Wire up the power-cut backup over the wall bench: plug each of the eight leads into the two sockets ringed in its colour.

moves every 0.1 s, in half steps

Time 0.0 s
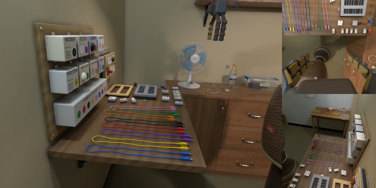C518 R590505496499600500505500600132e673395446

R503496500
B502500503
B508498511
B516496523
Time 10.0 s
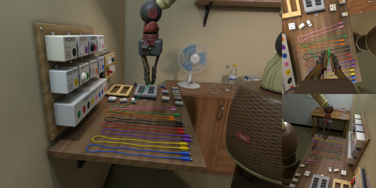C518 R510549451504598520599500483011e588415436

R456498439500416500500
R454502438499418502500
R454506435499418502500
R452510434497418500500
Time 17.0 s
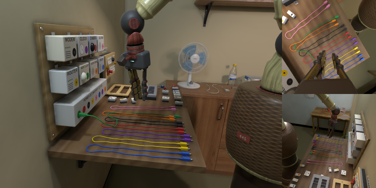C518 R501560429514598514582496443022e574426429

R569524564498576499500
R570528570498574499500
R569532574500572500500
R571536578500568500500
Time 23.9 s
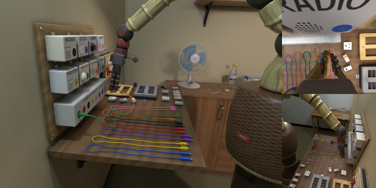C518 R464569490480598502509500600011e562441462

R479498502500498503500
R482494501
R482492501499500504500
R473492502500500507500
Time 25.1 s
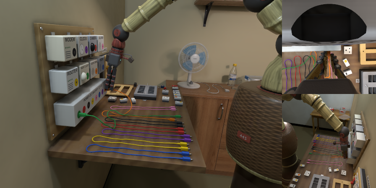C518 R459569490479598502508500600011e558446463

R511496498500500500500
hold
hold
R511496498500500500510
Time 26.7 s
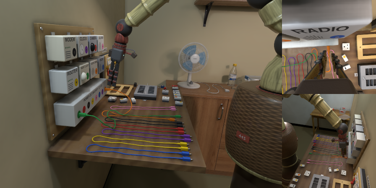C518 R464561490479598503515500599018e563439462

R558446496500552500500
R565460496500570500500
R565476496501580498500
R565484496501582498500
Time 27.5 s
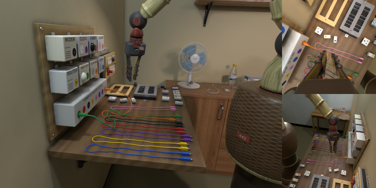C518 R490554489492598519594501533018e577424454

R570506500501584498500
R570510500500584500500
R572514501500582500500
R573516502500582500500
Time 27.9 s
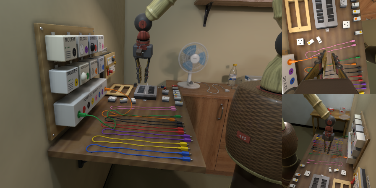C518 R504557490505598519597500475018e580423454

R576520502498582499500
R574522501500580500500
R576528502500580500500
R578534503500580500500
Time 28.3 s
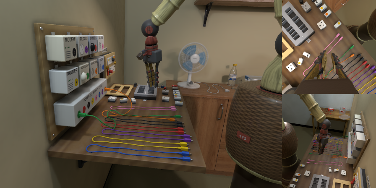C518 R520563490514598513567500426018e582423456

R579538504500578500500
R581544506500574500500
R579554504500568500500
R576560505500560500500
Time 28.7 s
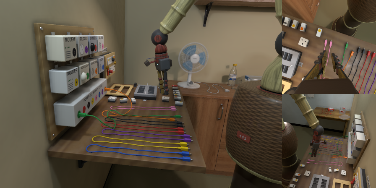C518 R536574492519598504521500402018e584425462

R565560504500544500500
R550554503500528500500
R533542500
R521528498500504500500
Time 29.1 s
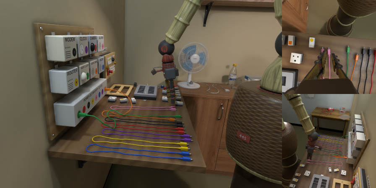C518 R545585492519598500504499400018e583429467

R511512498
R506500499502500501500
R503496500
hold
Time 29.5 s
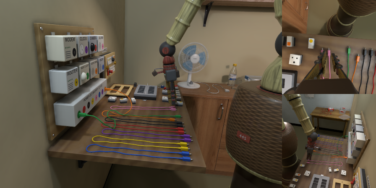C518 R545586492519598501503500400018e583430467

hold
R496502499
R491510498
R491516498
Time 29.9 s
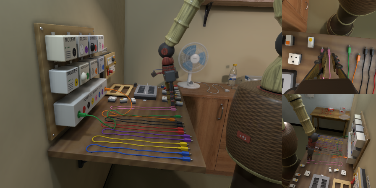C518 R544587492519598501503500400018e582431467

R496520499
R500524497
R502526497
R504522498
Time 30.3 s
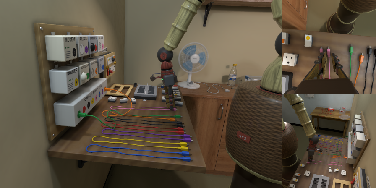C518 R543594492519598501503500400018e579435468

R503516500
Re480506507
hold
R503498500
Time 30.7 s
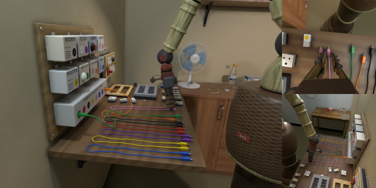C518 R543595492519598501503500400018e577437469

R503498500500500500482
hold
hold
hold
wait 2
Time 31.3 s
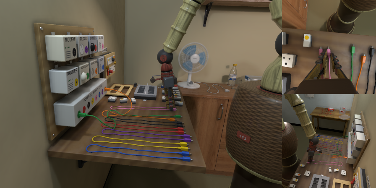C518 R543596492519598501503500400012e577437469

hold
hold
hold
hold
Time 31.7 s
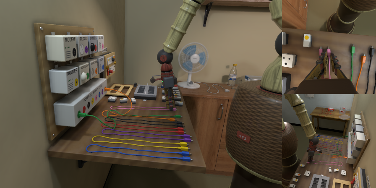C518 R543596492519598501503500400011e577437469

hold
hold
R501478498
R500456497
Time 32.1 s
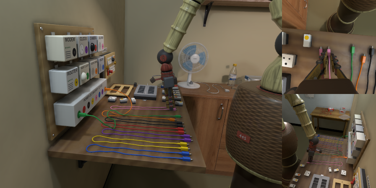C518 R543595492519598501503500400011e577436469

R494426498
R489406494500498500500
R473386490498488499500
R458380483500472497500
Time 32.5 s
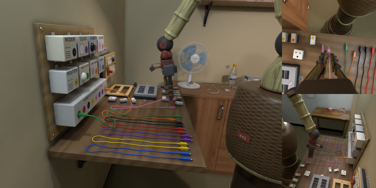C518 R540577491518598501507500400011e585425464

R447388478500452497500
R442406474500434497500
R442426471498422499500
R444444471500416500500
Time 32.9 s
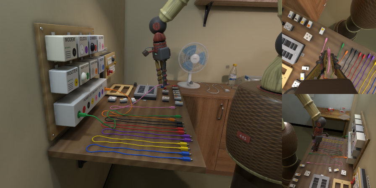C518 R528557486517598509548500412011e589417455

R450458470500414500500
R450466470500414500500
R451474468499414502500
R452482467497414500500
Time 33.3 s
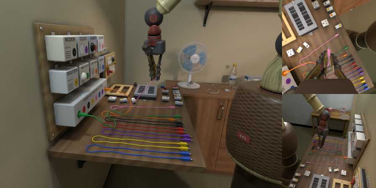C518 R517550480509598518590500456011e589415449

R454488468500414500500
R452494467500414500500
R454498465499414502500
R453502462499414502500
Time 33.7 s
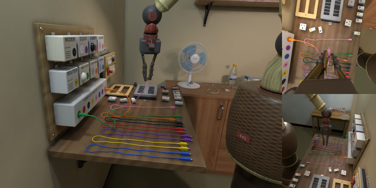C518 R507550473497598520599500517011e589414445

R453508462499414502500
R452512461500414500500
R449518462500416500500
R446524459499416502500
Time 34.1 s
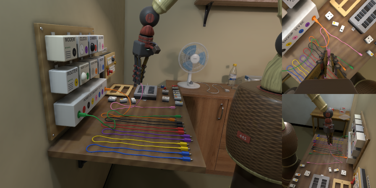C518 R498552466487598516576499565011e585416444

R440532457497416500500
R432538457499420502500
R421546458499432502500
R415548464499448502500
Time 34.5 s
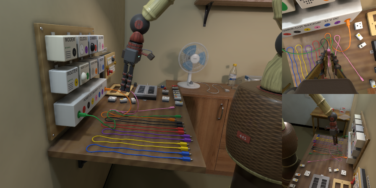C518 R481561457481598505523499597011e574425444

R419544474499470502500
R431534486
R449520494
R468508499
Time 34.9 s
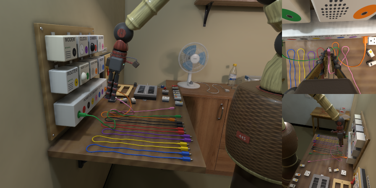C518 R466569453480598502510500600011e563436444

R487500500
R497498500
hold
hold
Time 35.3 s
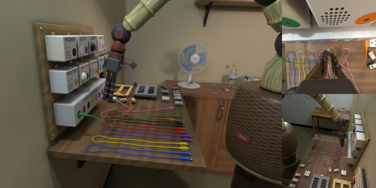C518 R464570453479598502510500599011e562438444

hold
R489496502500496500500
R475496504
R472498504499496502500
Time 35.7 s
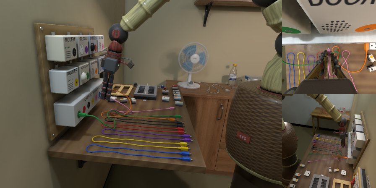C518 R460570454480598501508500600011e560439444

R479498502500498503500
R483496502
R482492501501500506500
R473492502
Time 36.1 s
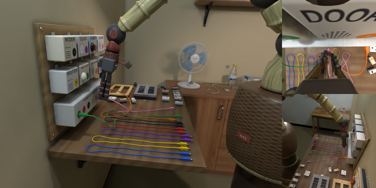C518 R458570454479598501507500600011e558442445

R465492504501500508500
R465494504
R469494502501500508500
R468494503
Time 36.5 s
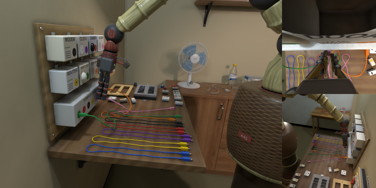C518 R456570454479598501507500600011e556444445

R470494503
R482496501500500507500
R496496499500500503500
R503496500
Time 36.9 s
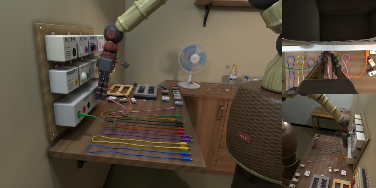C518 R456570454479598502507500600011e556444444

R507498498500500500500
R508498499
hold
hold
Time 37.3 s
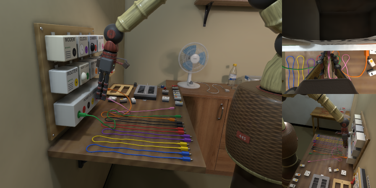C518 R456570454479598502507500600011e557443444

R507498498500500500510
R507498498500500500507
hold
hold
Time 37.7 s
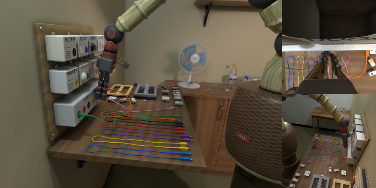C518 R456570454479598502507500600012e557442444

hold
hold
R503494500
hold
hold
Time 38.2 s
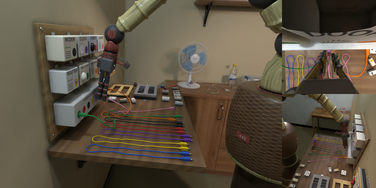C518 R456570454479598502507500600018e558442444

R508478499
R516458499500498500500
R531440496500486500500
R549436494498468499500
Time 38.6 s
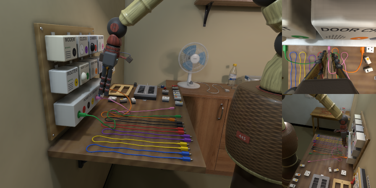C518 R461562454479598500501500600018e561437444

R560446493498446499500
R566462492497428498500
R567480490497418498500
R567486490497414498500
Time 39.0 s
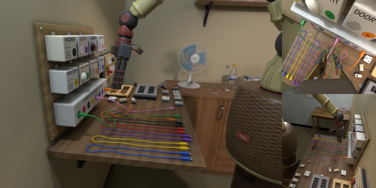C518 R474555452482598489452501587018e570428446

R567492490497414498500
R570494490498416496500
R571500488498416496500
R572502491500416497500
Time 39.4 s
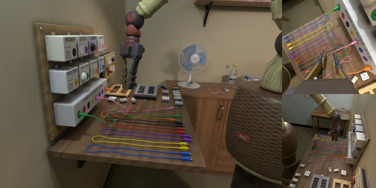C518 R487555450493598480410503544018e575425448

R572508491500416497500
R572508491500416497500
R574512491501416496500
R576516489501416496500
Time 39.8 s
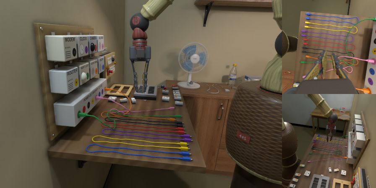C518 R500557449505598481400504493018e577423448

R577520490500416497500
R577524490500418497500
R577526490501418498500
R580530490502418497500
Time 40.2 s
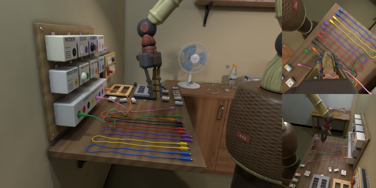C518 R518564447517598489426506433018e579422445

R581536488501420498500
R584544488501422498500
R583552490503428500500
R580558490503438500500
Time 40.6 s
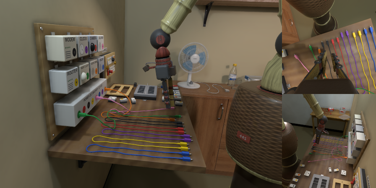C518 R534574445520598502471508405018e582422440

R567558490501456498500
R554554491500472500500
R536542495500486500500
R524530498
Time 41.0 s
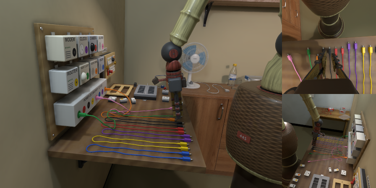C518 R544585443520598506490508401018e581425437

R511514498
R506502499
hold
hold
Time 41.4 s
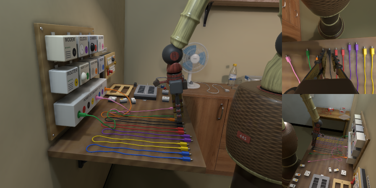C518 R545587443520598506489508401018e580426437

hold
R498502499
R494510498
R494518498502498501500
R496520499
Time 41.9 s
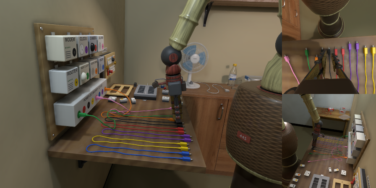C518 R543589443520598506490509401018e578428437

R499524502
R502526504
R503522502
R504516501
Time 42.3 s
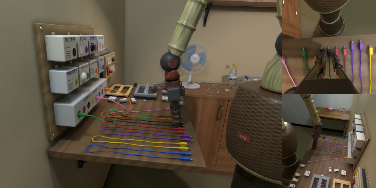C518 R543595443520598507490509401018e574432437

R503506500
hold
hold
R503498500499500502482
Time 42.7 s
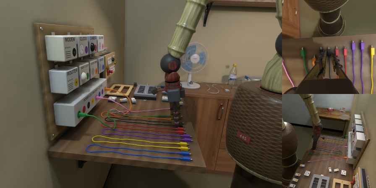C518 R543596443520598507490509401018e574433438

hold
R503496500500500500500
hold
hold
